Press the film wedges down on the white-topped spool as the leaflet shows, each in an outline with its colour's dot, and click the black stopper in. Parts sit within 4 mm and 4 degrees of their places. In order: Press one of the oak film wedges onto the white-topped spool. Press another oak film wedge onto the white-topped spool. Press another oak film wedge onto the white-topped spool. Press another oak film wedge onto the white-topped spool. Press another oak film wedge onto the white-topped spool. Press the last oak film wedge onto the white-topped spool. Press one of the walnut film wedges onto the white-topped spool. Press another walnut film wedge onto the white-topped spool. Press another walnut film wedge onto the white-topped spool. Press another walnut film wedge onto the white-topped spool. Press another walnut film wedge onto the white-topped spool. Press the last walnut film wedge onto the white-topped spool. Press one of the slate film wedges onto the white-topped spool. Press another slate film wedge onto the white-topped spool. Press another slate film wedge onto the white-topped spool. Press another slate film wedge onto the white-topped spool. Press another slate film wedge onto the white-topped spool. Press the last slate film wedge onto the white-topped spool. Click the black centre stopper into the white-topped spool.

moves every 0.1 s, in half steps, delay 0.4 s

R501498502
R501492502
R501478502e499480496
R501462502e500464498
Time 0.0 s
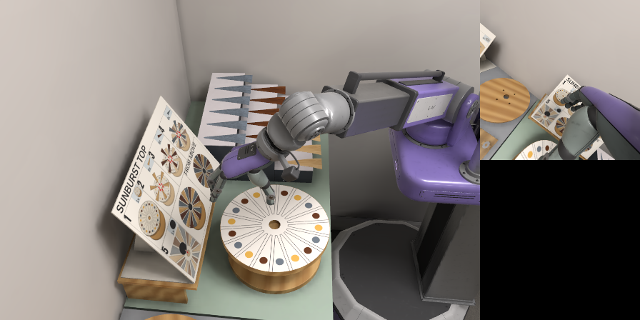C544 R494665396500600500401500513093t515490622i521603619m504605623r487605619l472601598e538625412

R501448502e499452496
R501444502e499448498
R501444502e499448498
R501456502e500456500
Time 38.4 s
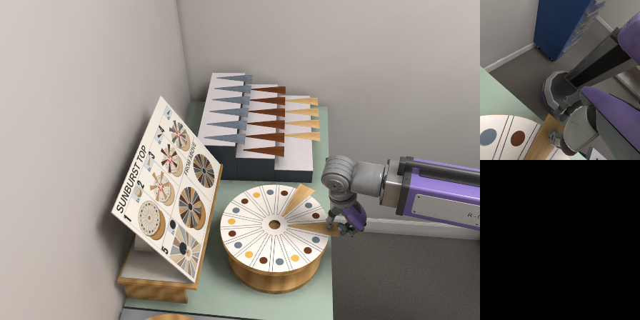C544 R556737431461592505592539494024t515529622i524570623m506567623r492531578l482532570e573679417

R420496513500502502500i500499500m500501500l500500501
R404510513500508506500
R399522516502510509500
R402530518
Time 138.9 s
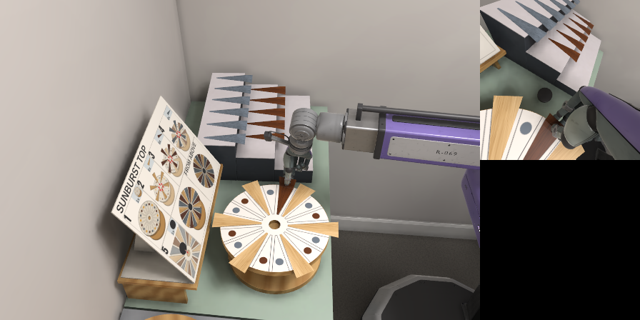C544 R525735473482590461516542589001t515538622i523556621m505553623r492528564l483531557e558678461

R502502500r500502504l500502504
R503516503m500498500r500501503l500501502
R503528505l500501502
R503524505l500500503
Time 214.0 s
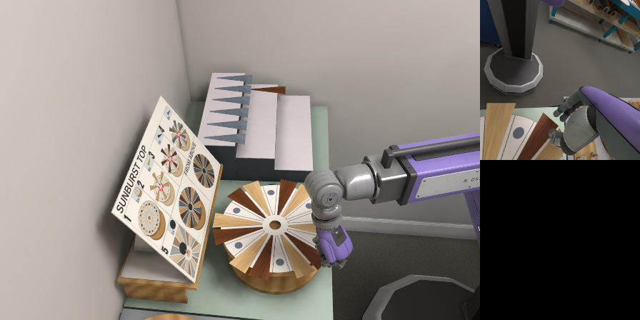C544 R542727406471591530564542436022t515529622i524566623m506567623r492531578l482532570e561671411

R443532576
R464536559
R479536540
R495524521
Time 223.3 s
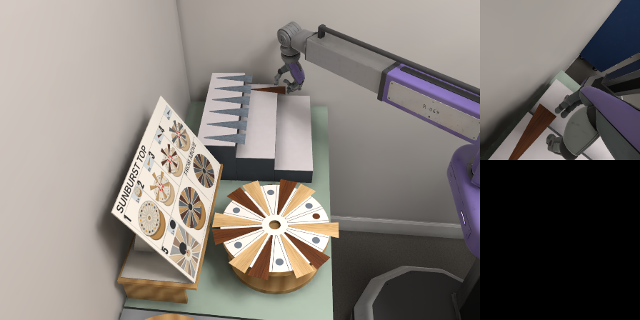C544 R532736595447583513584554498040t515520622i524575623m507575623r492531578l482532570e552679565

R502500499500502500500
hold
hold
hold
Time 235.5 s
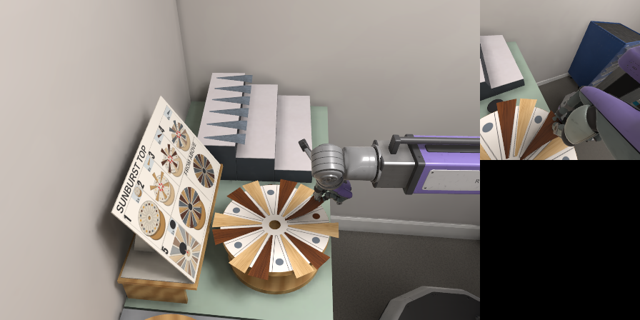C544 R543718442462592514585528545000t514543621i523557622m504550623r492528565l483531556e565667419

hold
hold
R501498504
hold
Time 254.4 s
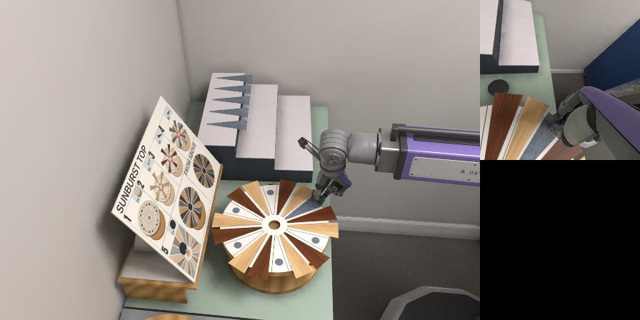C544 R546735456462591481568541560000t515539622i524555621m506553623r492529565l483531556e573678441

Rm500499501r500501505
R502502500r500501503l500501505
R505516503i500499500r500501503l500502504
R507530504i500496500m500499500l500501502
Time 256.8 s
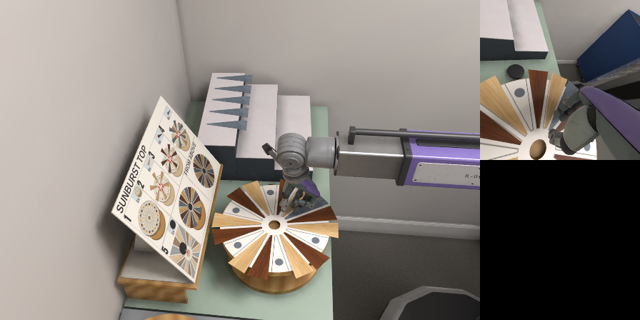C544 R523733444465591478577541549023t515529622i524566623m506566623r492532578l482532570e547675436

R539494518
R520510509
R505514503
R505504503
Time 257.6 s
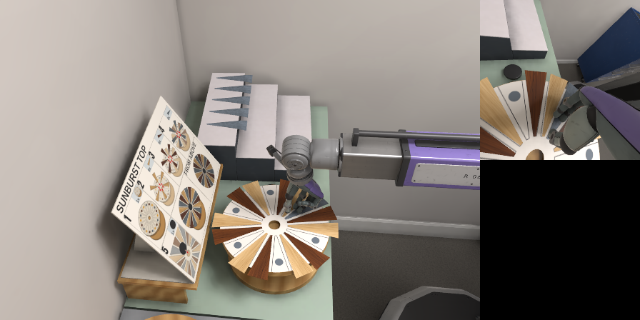C544 R528735447464591478577542549021t515529622i523564622m506565622r492532578l482532570e551678438

R503514503
R503504503
R516494510m500501500
R529484518
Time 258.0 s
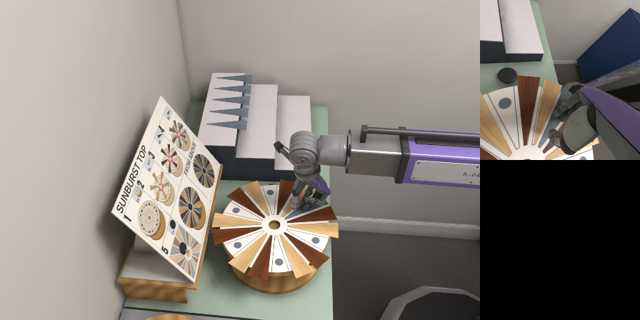C544 R533734448464591478577542549023t516529622i524567623m506566623r492532578l482532570e556676439

R527494517i501502500
R515510508
R503516503i500499500
R500506500
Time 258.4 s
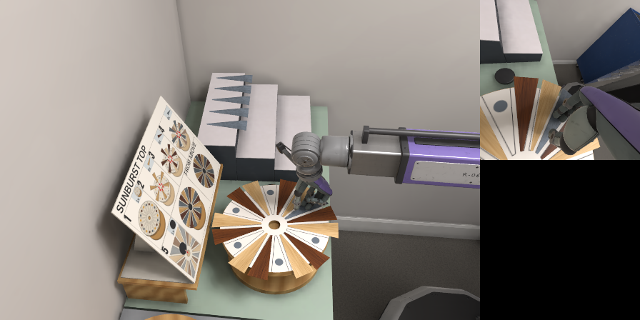C544 R534735449465591478577542549022t516529622i523565623m506565623r492532578l482532570e557677440

Ri500502500
hold
hold
R488486522498504501500i500503501
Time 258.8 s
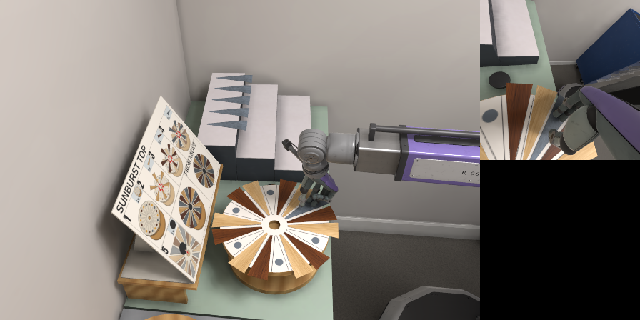C544 R538735452465591478577542549021t516529622i524565623m506566623r492532578l482532570e561678441

R479470548497508505500
R469464583495514511500i500501500
R463468604494522515500i500499500
R456474617493528519500
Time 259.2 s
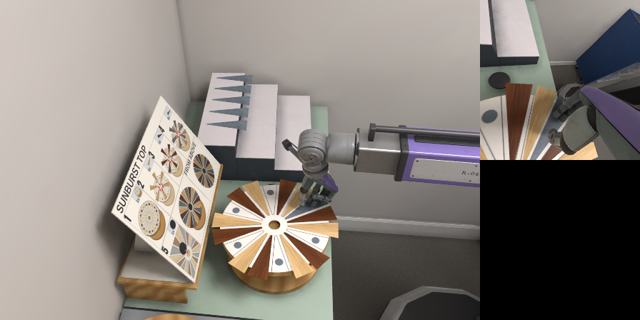C544 R538735452465591478577542549021t516529622i524565623m506565623r492532578l482532570e561678441

R455480621495530521500
R455486619496532524500
R455488619496532526500
R456492617497532526500
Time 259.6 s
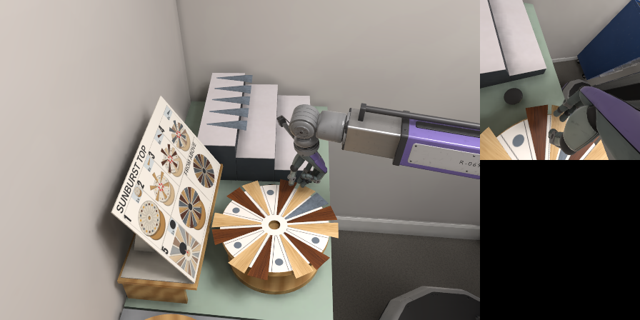C544 R530729469455587479579549538023t516529622i524567623m506566623r492532578l482532570e557673455

R455494619500532525500
R456498617500532523500
R454500616500530523500
R456504608501524519500
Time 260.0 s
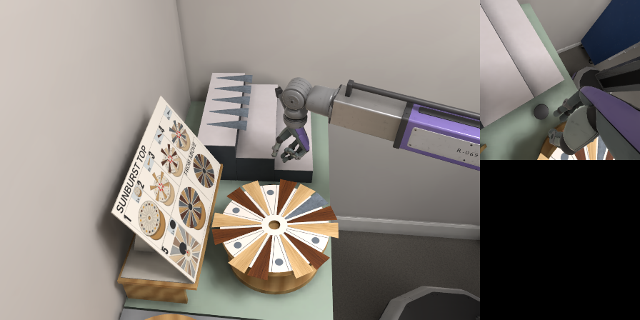C544 R520726493439578487576563519023t516529622i524566623m506566623r492532578l482532570e554670477

R458508599502518515500
R463512579504512509500
R472512561
R481512534
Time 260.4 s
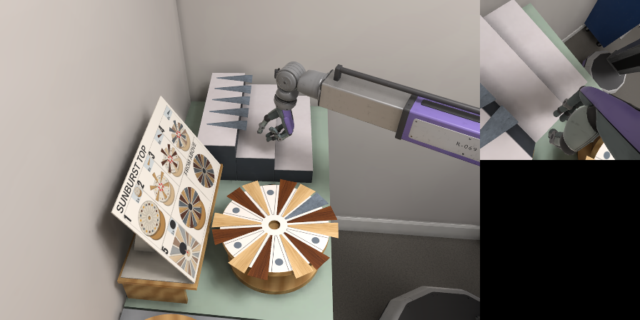C544 R510725517426567501567574503023t516529622i524566623m506566623r492532578l482532570e550671496

R492510516
hold
R500502500
hold
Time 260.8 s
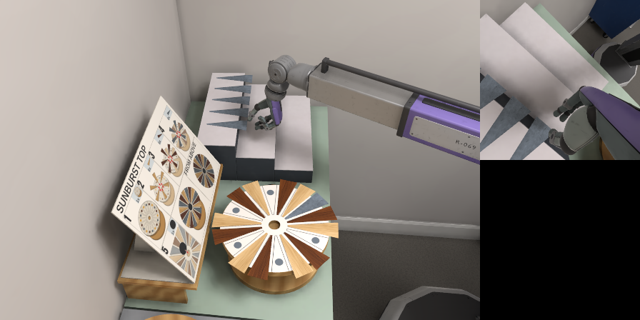C544 R503728532423564507564577500023t516529622i524566623m506566623r492532578l482532570e545674510

hold
hold
R491508502500500502500
R481516503i500499500m500499500
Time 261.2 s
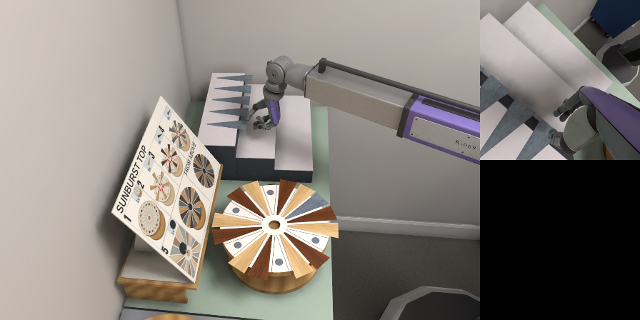C544 R502729534423563507564577500023t516529622i524566623m506566623r492532578l482532570e543676512

R474516504
R473506501t499502500i500497500
R479496501i500496500
R485490500t500507498i500495499m500497499r500499498l501500499
R492486500t500503500m500497500r500500499l500500501
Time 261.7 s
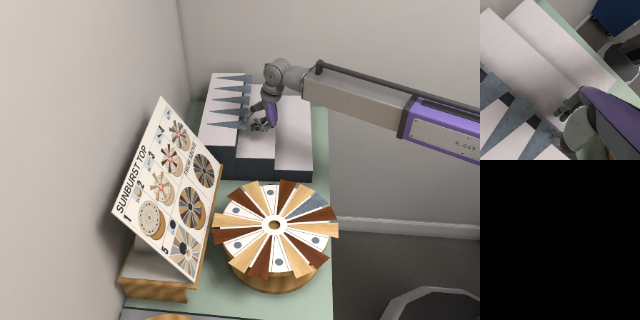C544 R499731534423563507563578500022t516529622i524566623m506566623r492532578l482532570e542677512

R496486499t500504500m500496500
R500490500t500500501i500501501m500499501
Rt501504499i499500500m500499499l501500500
Rt500500501i500502500m500499500
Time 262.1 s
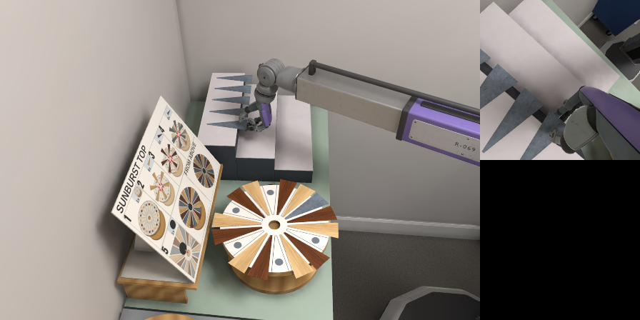C544 R495731534423563507563578500014t515533621i524561622m506564622r492531578l482532569e537678513

Rt500503500i500498500m500495500l500500501
Rt500504501m500496501
Rt500505500m500495500
Rt500505500i500498500m500495500
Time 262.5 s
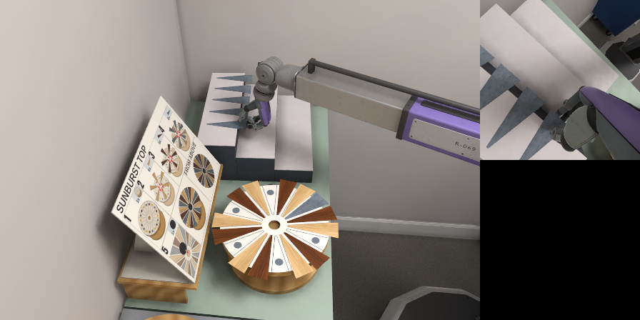C544 R495730535423563507563578500010t515536621i523560622m506561622r492532578l482532570e537676513

Rt500505500i500496499m500495500
Rm500496500
Rt500500499i500496499
Rm500499499
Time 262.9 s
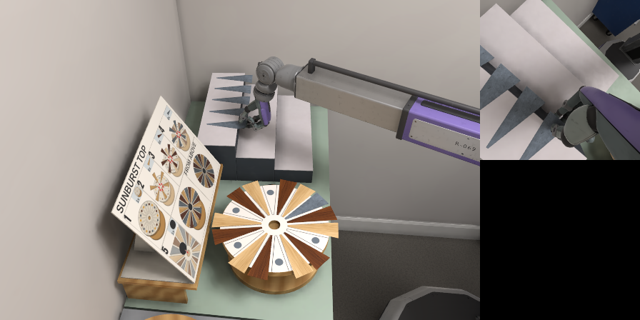C544 R495730535423563507563578500003t515540622i523559622m506556623r492532578l481532571e537677513

Ri500497499
Rt500506498i500501500m500497499l501501500
Rt501512496i499498500m499494498r500499497l501500498
R500490500t502516493i499495498m499491496r500499496l502499496
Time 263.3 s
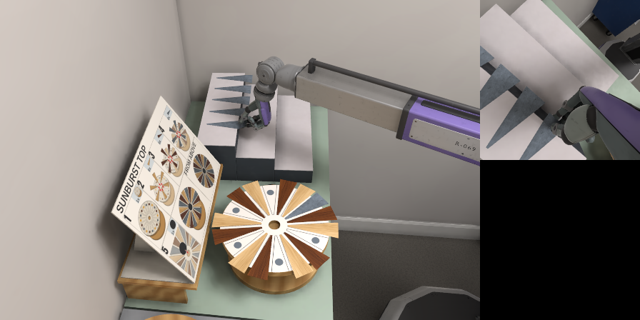C544 R495730535423563507563578500000t515540623i523555621m506553624r492532578l481532571e537676513

R494478499i499493498r500499496
R487464501m499491495r500499496l502500496
R481452501t501514494r500499496l502500496
R475442502r500499496l501499496
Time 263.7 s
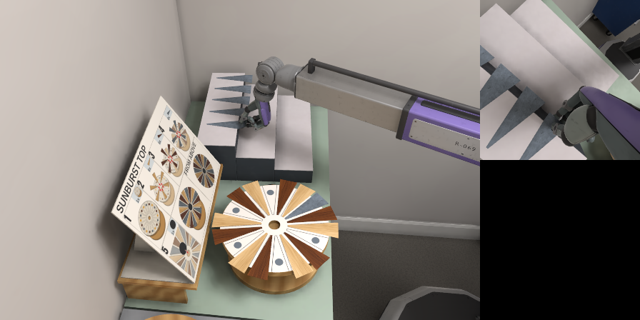C544 R495730535423563507563578500000t515542622i523555621m506553624r492531577l482532569e537677513

R477434502r500499496l501499496
R481430501r500499496l501500496
R481430501r500499496l501500497
R489418501r500499496l500500498
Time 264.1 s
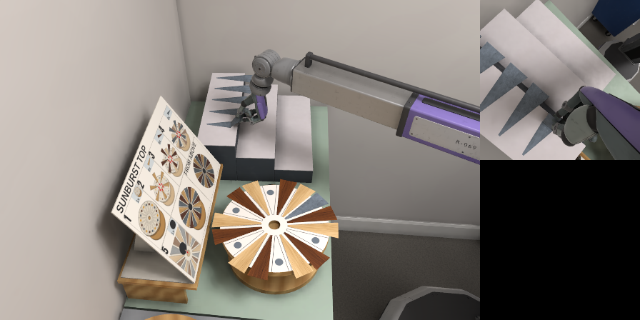C544 R491723535423563507563578500000t515542622i524553621m505553623r492530572l483531564e534672513

R500400500r500500496l500500498
R504388499
R504386499
R502410499i498495498m500492496r499500497l501501500
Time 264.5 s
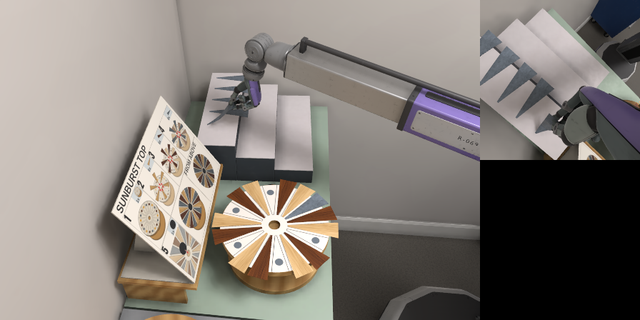C544 R487709535423563507563578500000t515542622i524553621m505552623r492529568l483530559e529660514

R502450500
hold
hold
hold
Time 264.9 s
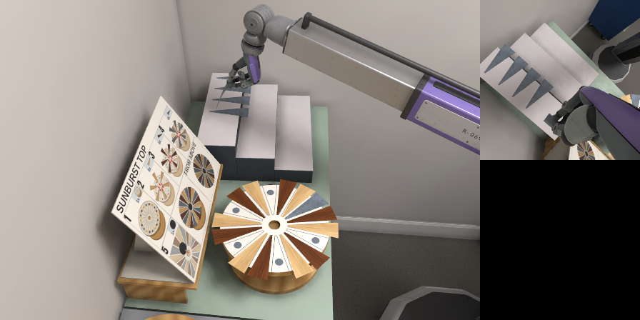C544 R487688535423563507563578500000t515542622i524553621m505552623r492529565l483530557e529642514

hold
hold
R502498499 B502497500
B506488500
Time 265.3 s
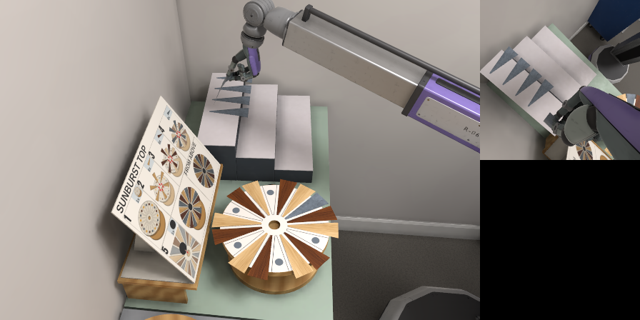C544 R487684535423563507563578500000t515542622i523554621m506552623r492529564l483531556e529637515

B512476500
B517464500
B521455500
B525449501
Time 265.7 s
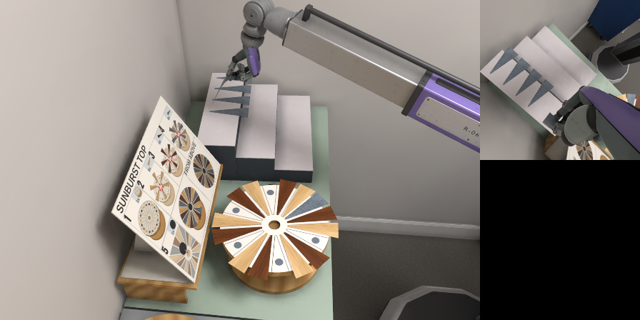C544 R487684536422563507563578500000t515542622i523554621m506552623r492529564l483531556e529637515

B526446501
B526446500
B524451500
B520460500
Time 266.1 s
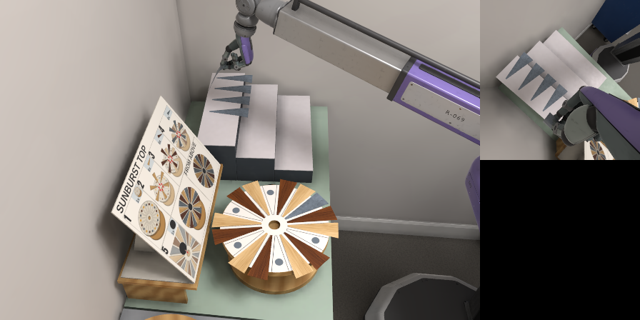C544 R481684554422563507563578500000t515542622i523554621m506552623r492529564l483531556e524637531

Rt500513495i499493498m500492497 B515469500
B509480500
B504491500
B503489500
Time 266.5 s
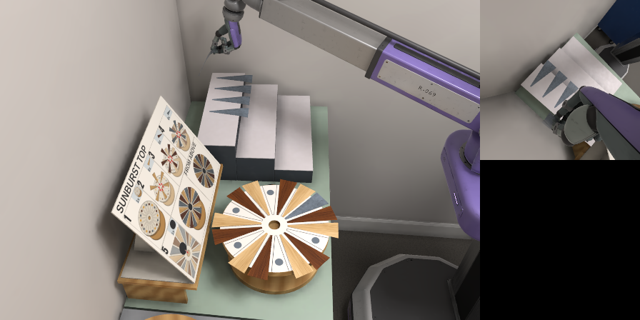C544 R473685578423563507563578500000t515542622i523554621m506552623r492529564l483531556e515637555

B505479501
B506473501
B505478500
hold
